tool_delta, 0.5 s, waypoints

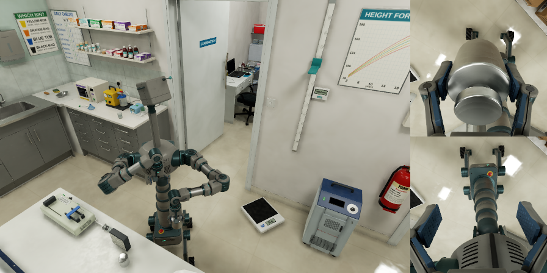R -285 1009 1032, 0 100 0, -100 0 -10, 96. L -181 1215 911, -1 100 0, -99 -1 -12, 67. Base. Camera 2186, 0 54 84, 100 0 0

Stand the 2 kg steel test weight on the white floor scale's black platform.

R499500500500500500500 L418381496500500485490
